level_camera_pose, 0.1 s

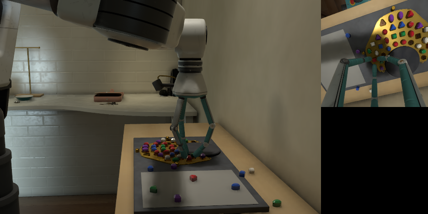R 73 263 824, 0 100 0, 67 0 74, 20, tips 0 -16 200, 14 8 200, -14 8 200. Base. Camera 301, 0 17 98, 100 0 0
R518566456500600500567500574020t500500500i500500500m500500500 B500500500

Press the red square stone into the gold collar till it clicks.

R519564457500600500567500574013t500505500i496497500m504497500
